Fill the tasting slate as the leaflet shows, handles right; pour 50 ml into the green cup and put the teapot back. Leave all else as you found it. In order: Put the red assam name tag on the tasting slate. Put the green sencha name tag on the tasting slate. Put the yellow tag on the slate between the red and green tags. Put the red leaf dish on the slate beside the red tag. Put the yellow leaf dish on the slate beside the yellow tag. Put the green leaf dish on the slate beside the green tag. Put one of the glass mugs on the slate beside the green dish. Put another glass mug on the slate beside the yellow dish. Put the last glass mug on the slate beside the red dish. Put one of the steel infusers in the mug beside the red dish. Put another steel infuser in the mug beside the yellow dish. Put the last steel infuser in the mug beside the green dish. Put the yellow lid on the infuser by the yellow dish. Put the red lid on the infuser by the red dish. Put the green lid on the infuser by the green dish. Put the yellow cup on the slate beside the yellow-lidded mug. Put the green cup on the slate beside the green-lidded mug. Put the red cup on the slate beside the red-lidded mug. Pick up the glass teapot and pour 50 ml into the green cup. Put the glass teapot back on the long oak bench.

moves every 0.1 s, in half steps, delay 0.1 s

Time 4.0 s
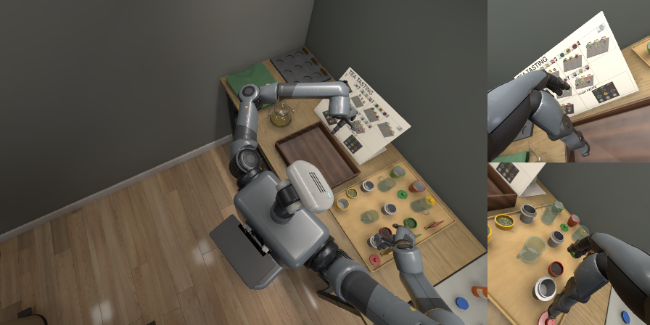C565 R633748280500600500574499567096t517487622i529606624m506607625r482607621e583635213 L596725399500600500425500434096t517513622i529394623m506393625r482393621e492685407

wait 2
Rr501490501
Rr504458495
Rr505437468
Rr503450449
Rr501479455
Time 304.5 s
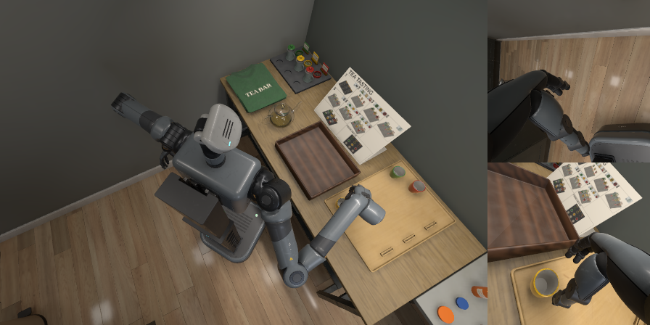C565 R604760322501600500533499594071t517503624i527590625m506590625r487540567e527730247 L366829399537585462592460500096t517513622i529394623m506393625r482393621e357693405

R494534499500496500500
R498518498
R500506500
hold
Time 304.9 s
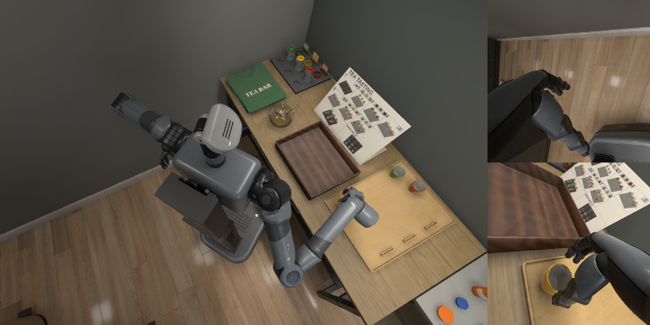C565 R603766322501600500530499595071t517503624i527590625m506590625r487540567e525731247 L366829399537585462592460500096t517513622i529394623m506393625r482393621e357693405

hold
R500514498
R499528496498500502500
R497532496
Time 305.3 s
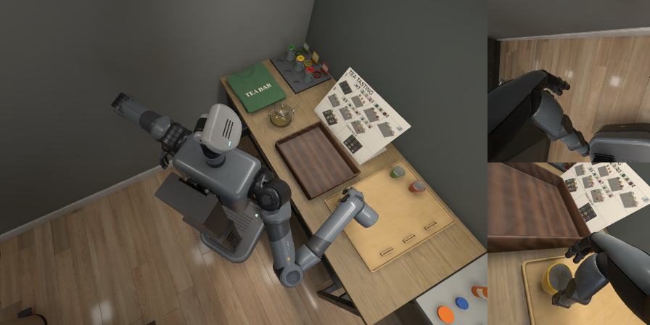C565 R603768322500600500530500595071t517503624i527590625m506590625r487540567e525731247 L366829399537585462592460500096t517513622i529394623m506393625r482393621e357693405

R498526498
R498516500
R500506500
hold
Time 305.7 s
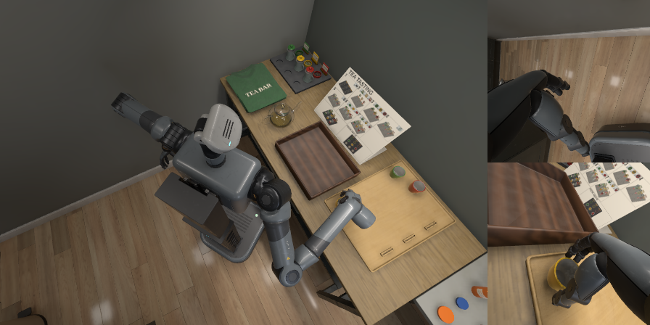C565 R602773322499600500530500595071t517503624i527590625m506590625r487540567e524732248 L366829399537585462592460500096t517513622i529394623m506393625r482393621e357693405

hold
Rm500497500
Rt500503499i500498499m500495500
Rm500495500
Rt500503500i500496500m500495500
Rt500506500i499494500m500495500
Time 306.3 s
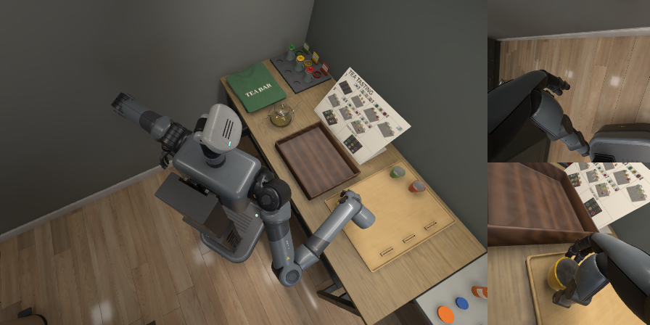C565 R603773322500600500530500595064t517506623i527588624m506585625r487540567e524732248 L366829399537585462592460500096t517513622i529394623m506393625r482393621e357693405

Rm500495500
Rt500505500i500495500m500495500
Rt500504500i500495500m500495500
Rt500499500i500495500m500500499
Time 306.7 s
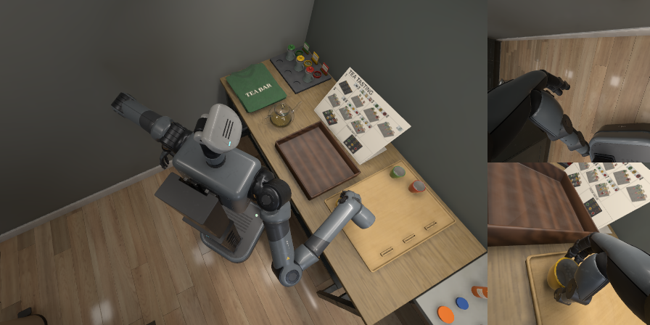C565 R603773322499600500530500595053t517510624i527580625m506579625r487540567e524732248 L366829399537585462592460500096t517513622i529394623m506393625r482393621e357693405

Rt500503500i500499500m500499500
Rt501510500i500498500m500496500r500500498
Rt501517499i500495500m500493499r500500497
Rt501517498i499493499m500492498r500500497
Rt501517498i499491499m500491498r500500497
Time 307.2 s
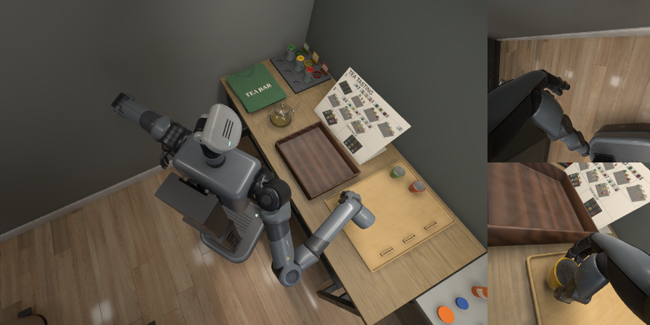C565 R603773322499600500530500595050t517513624i527580625m506579625r487540563e524732248 L366829399537585462592460500096t517513622i529394623m506393625r482393621e357693405

Rr500500497
Rm500491498r500500497
Rr500500497
R500498500
R502484500r500501497
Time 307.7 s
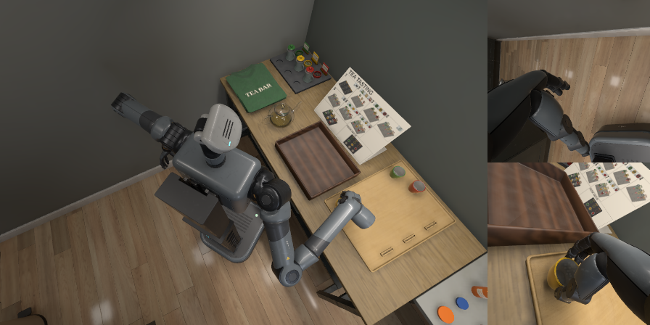C565 R603773322499600500530500595050t517512624i527580625m506579625r487540560e524732248 L366829399537585462592460500096t517513622i529394623m506393625r482393621e357693405

R504466499
R511446502500504500500
R519432502500512500500r500501499
R538422505500522500500
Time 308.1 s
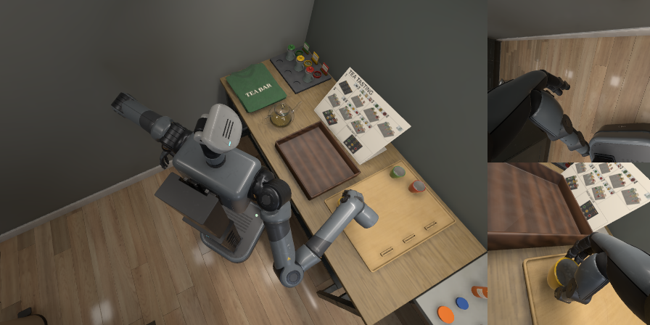C565 R604764322500600500532500595050t517512624i527580625m506579625r487541557e527730247 L366829399537585462592460500096t517513622i529394623m506393625r482393621e357693405

R552418504498530500500
R560418504498532500500
R560420504498532500500
R552428506500530500500
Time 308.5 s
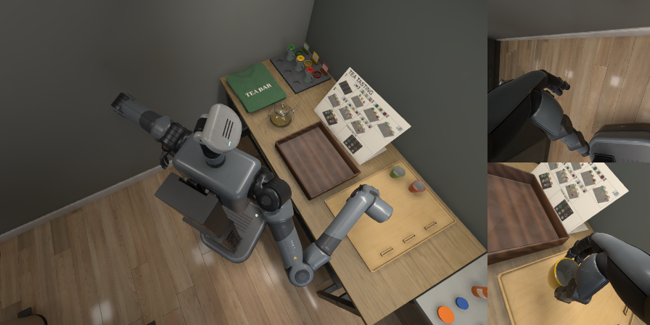C565 R615747323499600499552501586050t517512624i527580625m506579625r487542557e539726249 L366829399537585462592460500096t517513622i529394623m506393625r482393621e357693405

R544438504500526500500
R531454502500518500500
R521468502500512498500
R510486500
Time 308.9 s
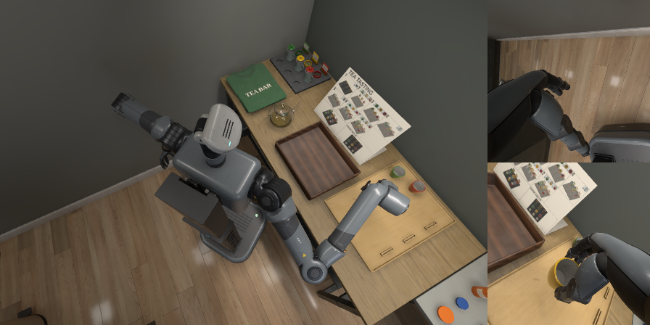C565 R623735323498600499565502576050t517512624i527580625m506579625r487542557e547723251 L366829399537585462592460500096t517513622i529394623m506393625r482393621e357693405

R504496499
hold
hold
hold
B501500505
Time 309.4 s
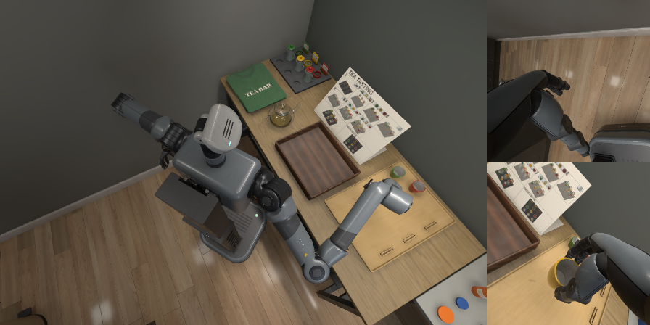C565 R624734323499600499566501575050t517512624i527580625m506579625r487542557e547723252 L366829399537585462592460500096t517513622i529394623m506393625r482393621e357693405

B504500513
B507500523
R501498506 B510500533
L500500500 B512500541
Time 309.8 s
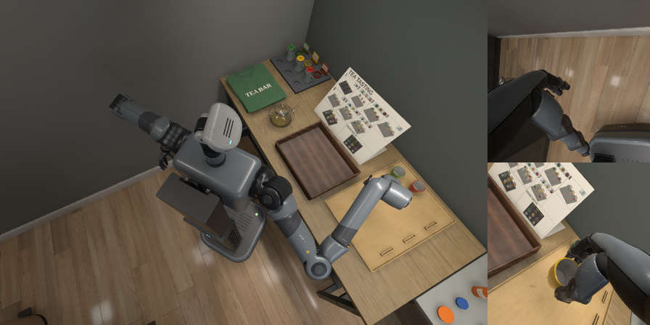C565 R625734332499600500563501578050t517512624i527580625m506579625r487542557e552723259 L363829396538585464592460504096t517513622i529394623m506393625r482393621e353693401

B514501549
R498500502 L498500498 B517501556
B519501562
B520501567
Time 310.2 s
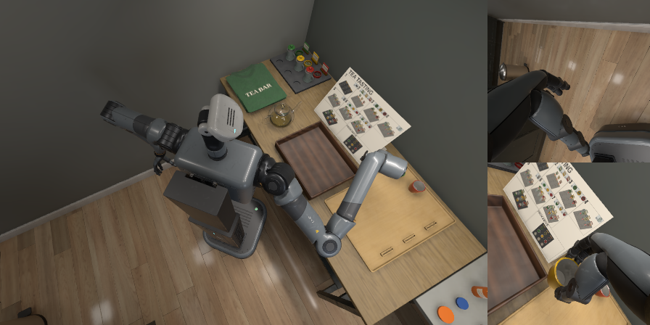C565 R624734365499600499550501586050t517512624i527580625m506579625r487542557e564723283 L356829387544585470590460518096t517513622i529394623m506393625r482393621e344692390

B522501572
B523502577
B524502580
B525502582
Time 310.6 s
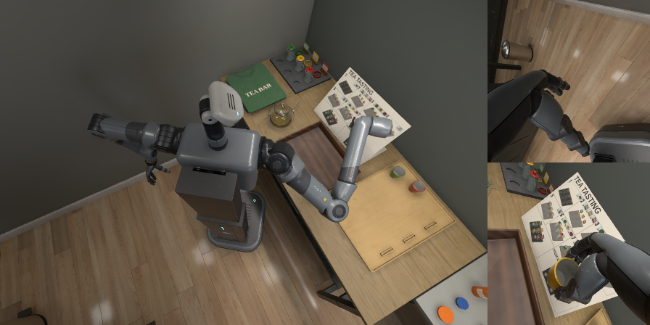C565 R614734409499600499530501595050t517512624i527580625m506579625r487542557e574723317 L347829372549585480584460538096t517513622i529394623m506393625r482393621e335692371

R498498501 B525502581
B525502581
B524502580
B523502578
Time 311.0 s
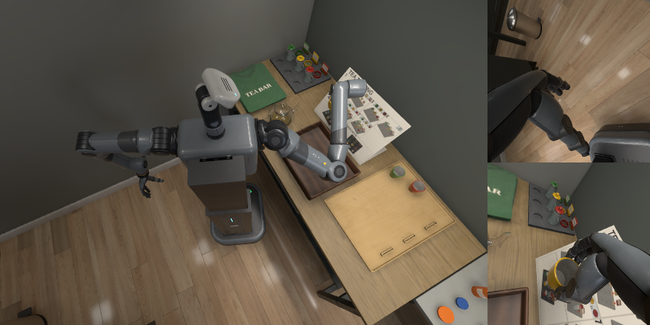C565 R591734456499600499506502600050t517512624i527580625m506579625r487542557e576723356 L342829354552585493572460557096t517513622i529394623m506393625r482393621e331692351

B522502574
B522502570
R501500498 B520502564
B518501558
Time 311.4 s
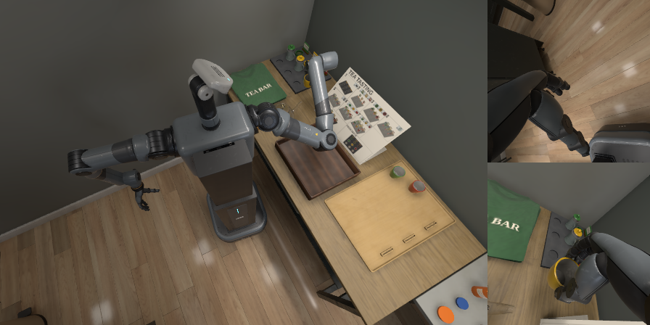C565 R562734490500600498484502599050t517512624i527580625m506579625r487542557e569723389 L341829337553585505558460571096t517513622i529394623m506393625r482393621e331692332

B515501551
B513501544
B511501537
L500500500 B508501528
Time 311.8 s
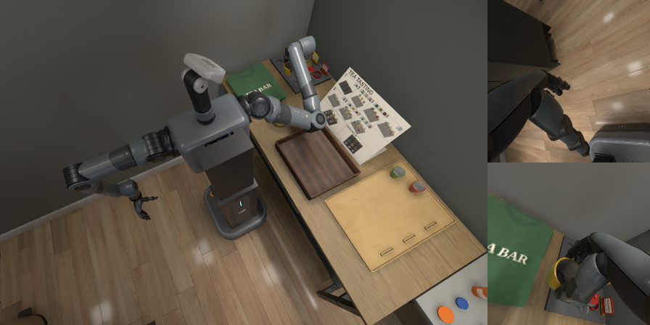C565 R539734510500600498469502595050t517512624i527580625m506579625r487542557e561723409 L343829325551585512546460579096t517513622i529394623m506393625r482393621e333692320

R502500499 B505501518
B503501509
R505498496 L500500500
hold
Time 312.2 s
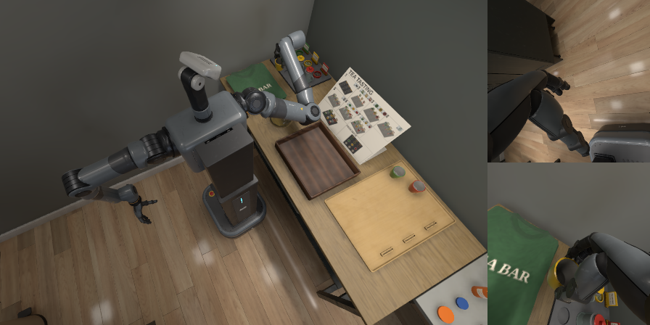C565 R531734515500600498465502594050t517512624i527580625m506579625r487542557e559723414 L344829322551585515543460581096t517513622i529394623m506393625r482393621e334692317

hold
hold
R506508511 B500500500
R516520523
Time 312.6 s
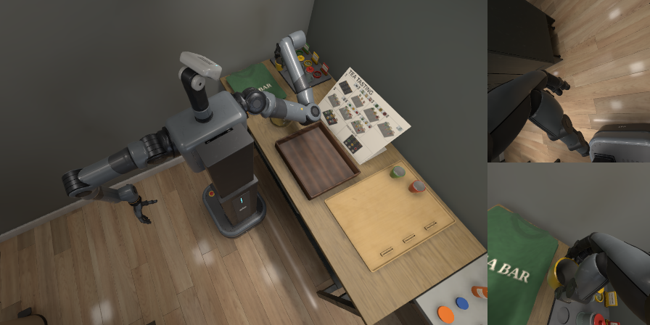C565 R531734515500600499465501594050t517512624i527580625m506579625r487542557e559723414 L344829322551585515543460581096t517513622i529394623m506393625r482393621e334693317

R525534537
R532544549
R538552562
R543558568500500500500
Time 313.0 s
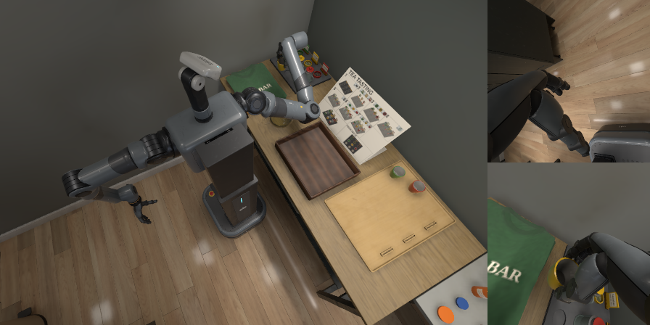C565 R537742524500600498465502594050t517512624i527580625m506579625r487542557e558723420 L344829322551585515543460581096t517513622i529394623m506393625r482393621e334693317

R544560570
R543560565
R536556556
R528554544500500497500
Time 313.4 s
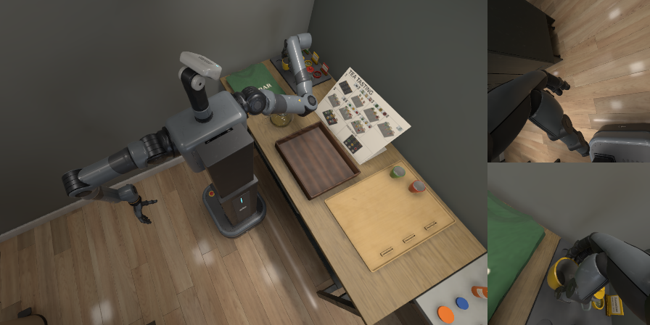C565 R546754539499600497465502594050t517512624i527580625m506579625r487542557e555723431 L344829322551585515543460581096t517513622i529394623m506393625r482393621e334693317

R518550529
R510548515
R504540505
R500532500
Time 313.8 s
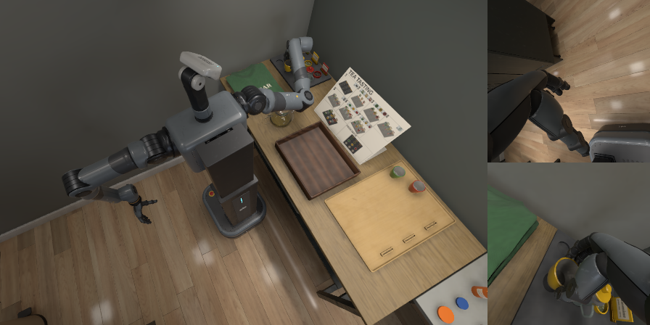C565 R550765544500600497465503594050t517512624i527580625m506579625r487542557e553724435 L344829322551585515543460581096t517513622i529394623m506393625r482393621e334693317

R500518500
R500506500
hold
hold
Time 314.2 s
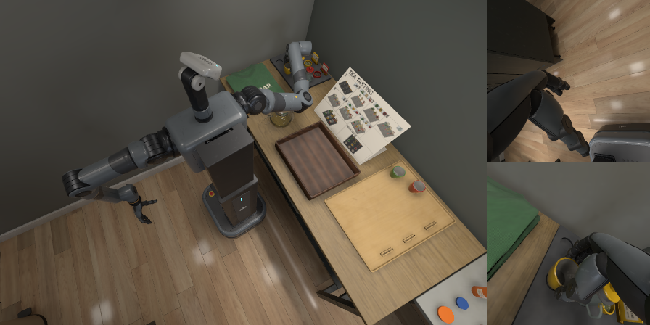C565 R550768545501600498465502594050t517512624i527580625m506579625r487542557e552725435 L344829322551585515543460581096t517513622i529394623m506393625r482393621e334693317

R500498500501500502500
R502500499503500503500
R502504499
R500508500
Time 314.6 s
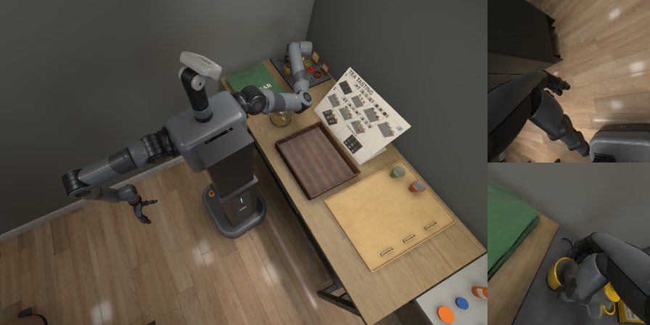C565 R550769544499600499465501594050t517512624i527580625m506579625r487542557e552726434 L344829322551585515543460581096t517513622i529394623m506393625r482393621e334693317

R500512500
R500514500
R500510500
hold
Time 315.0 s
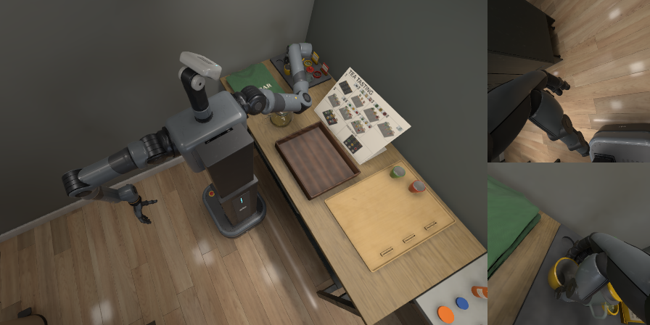C565 R550771545499600499465501594050t517512624i527580625m506579625r487542557e552727434 L344829322551585515543460581096t517513622i529394623m506393625r482393621e334693317

hold
Rt500512499i500494500m500493499
Rt500504500i500498500m500498500
Rt500499500i500501500m500501500
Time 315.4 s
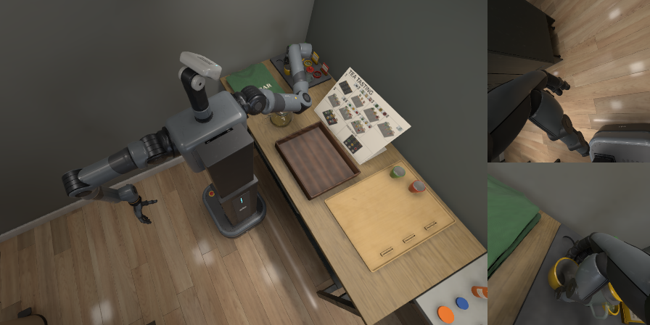C565 R550771545499600499465501594051t516512624i527580625m506579625r487542557e552727434 L344829322551585515543460581096t517513622i529394623m506393625r482393621e334693317

Rt500499500i500501500m500501500
Rt500499500i500502500m500502500
R500496500t500498500i500502500m500502500
R500482500t500495500i501505500m500507500r500499502
R500462500t501492500i501508500m500509500r500499505
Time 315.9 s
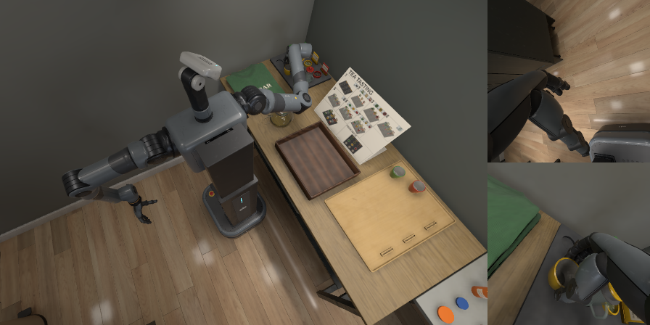C565 R550771545499600499465501594057t516509624i527583625m506582625r487542557e552726434 L344829322551585515543460581096t517513622i529394623m506393625r482393621e334693317

R496440493501502502500t501494500r500498506
R490426482t500497500r500499506
R479426458500506500500r500500505
R465432435499510498500e523492440
